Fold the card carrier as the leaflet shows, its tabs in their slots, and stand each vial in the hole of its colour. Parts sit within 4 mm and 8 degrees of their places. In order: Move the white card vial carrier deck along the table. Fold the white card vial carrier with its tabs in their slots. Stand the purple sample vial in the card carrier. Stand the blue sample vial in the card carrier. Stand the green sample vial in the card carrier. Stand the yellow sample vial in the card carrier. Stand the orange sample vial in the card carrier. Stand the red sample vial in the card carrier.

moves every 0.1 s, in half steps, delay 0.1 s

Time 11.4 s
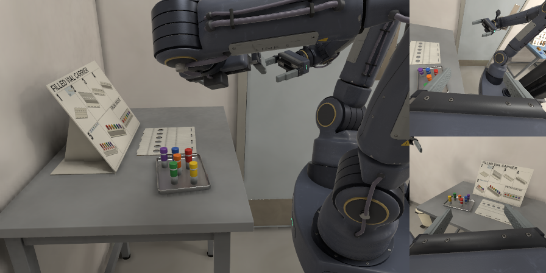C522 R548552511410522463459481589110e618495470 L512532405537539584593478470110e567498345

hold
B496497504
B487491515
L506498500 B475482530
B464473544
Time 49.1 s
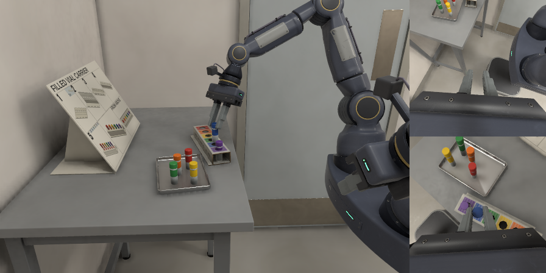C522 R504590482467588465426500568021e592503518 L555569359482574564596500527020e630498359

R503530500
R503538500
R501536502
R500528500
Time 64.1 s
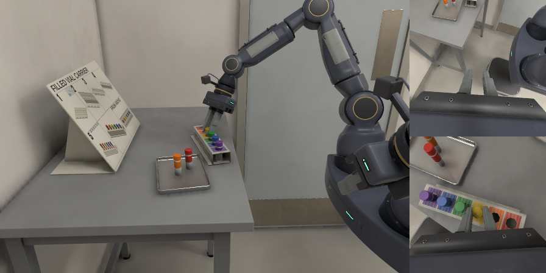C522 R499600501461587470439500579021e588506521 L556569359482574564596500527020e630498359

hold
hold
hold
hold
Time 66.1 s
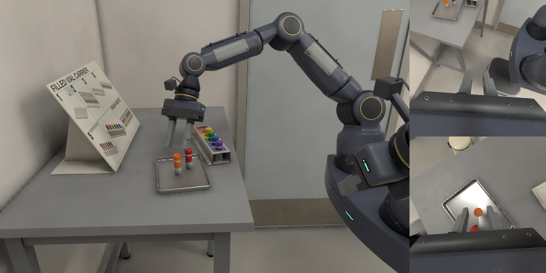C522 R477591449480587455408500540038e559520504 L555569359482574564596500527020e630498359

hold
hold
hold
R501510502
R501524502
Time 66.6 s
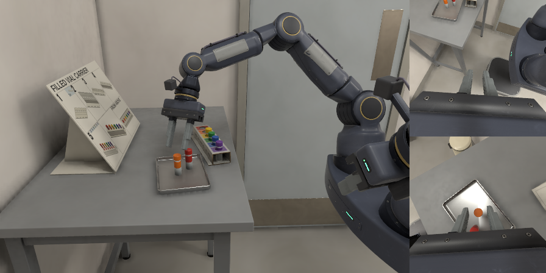C522 R477591449480587455409500540038e559520504 L556569359482574564596500527020e630498359

R501536502
R501536502500500500481
R503526500
R503512500
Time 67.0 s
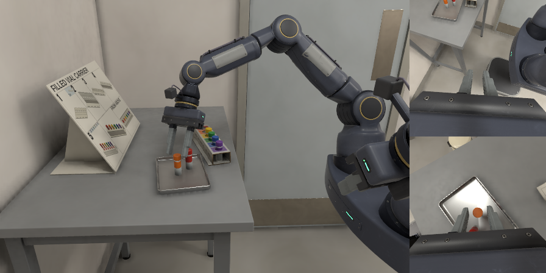C522 R477599449480587455408500540038e557522504 L555569359482574564596500527020e630498359

R503504503
hold
R501498502
hold
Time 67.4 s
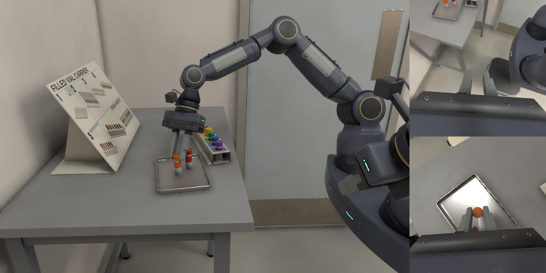C522 R477599449480587455409500540022e557522504 L555569359482574564596500527020e630498359

hold
hold
R501454502500500500490
R503412503500502500490
R505392512500510500490
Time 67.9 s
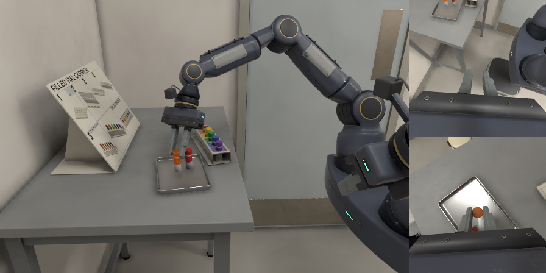C522 R477591449480587455409500541022e560519504 L555569359482574564596500527020e630498359

R511402528500518500500
R518432558500522500500
R529464586500524500500
R533488603500524500500
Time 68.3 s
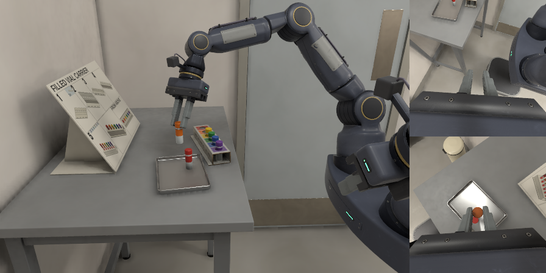C522 R480576460473587458416500554021e570511507 L556569359482574565596500527020e630498359

R536498606500524500500
R536502606500524500500
R534500608500524500500e554482538
R534500605500522500500
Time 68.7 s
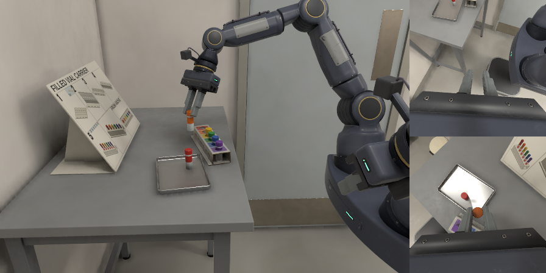C522 R487576482466587463427500568021e582506515 L556568359482574564596500527020e630498359

R534502605500522500500
R534506605500524500500
R532514599502522499500
R527544577502520499500
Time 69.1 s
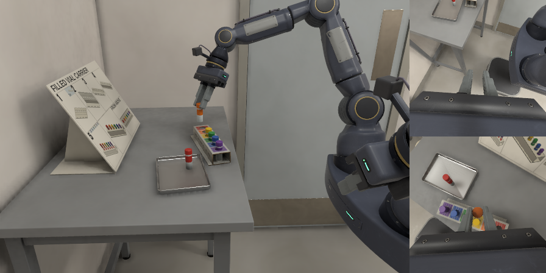C522 R495579506460587470440500580021e592504520 L556568359482574564596500527020e630498359

R519568553500516500500
R509552526500508500500
hold
hold
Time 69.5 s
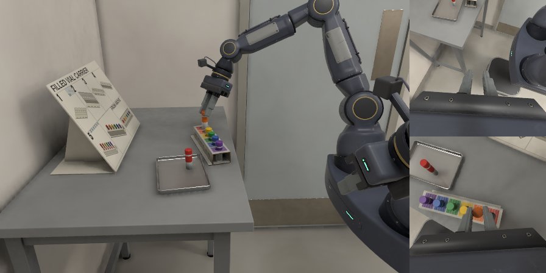C522 R496588511459587472445500583021e592504521 L555568359482574564596500527020e630498359

hold
hold
R504506499
R506512498
R504518499
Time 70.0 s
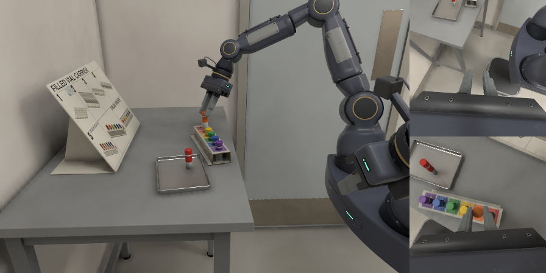C522 R496589511459587472444500583021e592505522 L555569359482574564596500527020e630498359

R503522500
R503530500
R503536500
R503536500
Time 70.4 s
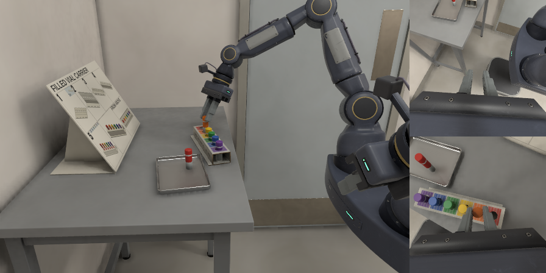C522 R497594511459587472444500583021e589506522 L556568359482574564596500527020e630498359

R501528502
R503516500
R502508499500500500514
R502502499500500500508
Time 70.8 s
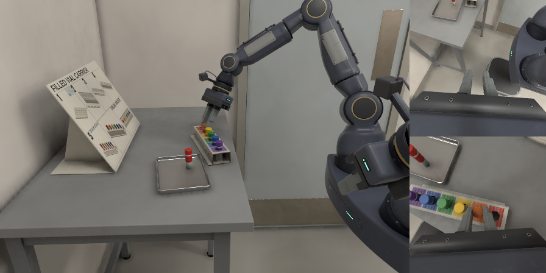C522 R497600511459587472444500583021e587507523 L556568359482574564596500527020e630498359

hold
hold
hold
hold
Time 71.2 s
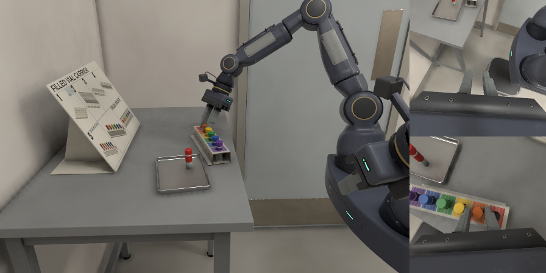C522 R497600510459587472444500583029e587507523 L556568359482574564596500527020e630498359

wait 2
R500460494
R498426483500496500500
R492432454501486502500
R485466424500478500509
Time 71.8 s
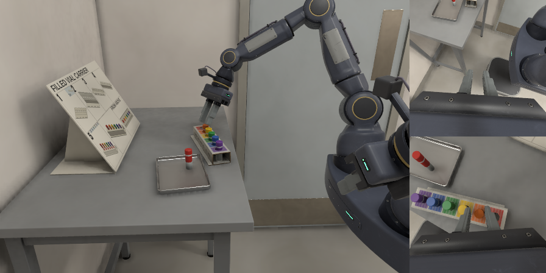C522 R496589506460587471441500581029e590505521 L556568359482574564596500527020e630498359

R478492406500474500500e467512492
R478502403500472500500
R481506403500472500500
R479504399500472500500
